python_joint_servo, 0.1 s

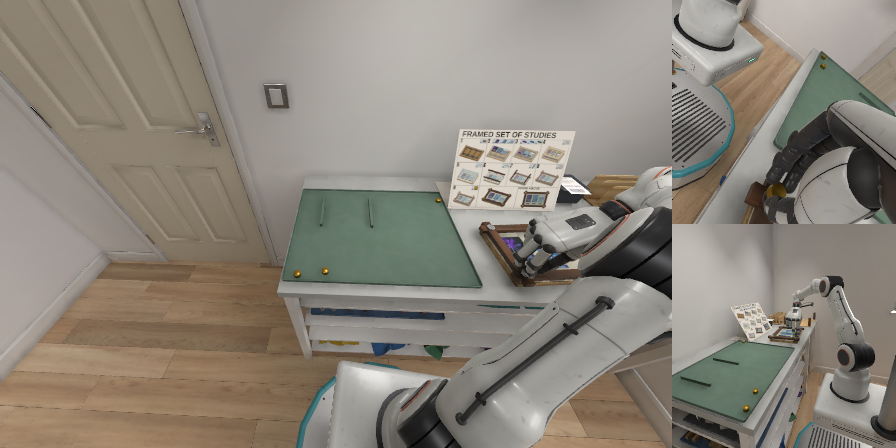R joints 47 31 74 -29 134 166, 446 -326 81, -1 0 -100, -14 99 0, 12, tips 21 49 177, 34 81 178, 9 83 179, -14 61 80, -31 59 72. Torso joints 340. Base. Camera 22 167 609, 70 10 -71, 15 -99 0
arm.servo_j([0.815, 0.546, 1.289, -0.506, 2.339, 2.891])
arm.gripper.move(0.012)
arm.move_thumb(0.021, 0.049, 0.177)
arm.move_index(0.034, 0.081, 0.178)
arm.move_middle(0.009, 0.083, 0.179)
arm.move_ring(-0.014, 0.061, 0.080)
arm.move_little(-0.031, 0.059, 0.072)
torso.move(0.340)
base.move(0.000, 0.000, 0.000)

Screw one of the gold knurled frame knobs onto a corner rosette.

arm.servo_j([0.815, 0.547, 1.289, -0.506, 2.340, 2.890])
arm.gripper.move(0.000)
arm.move_thumb(0.022, 0.057, 0.175)
arm.move_index(0.033, 0.078, 0.177)
arm.move_middle(0.009, 0.078, 0.176)
arm.move_ring(-0.014, 0.061, 0.079)
arm.move_little(-0.030, 0.059, 0.073)
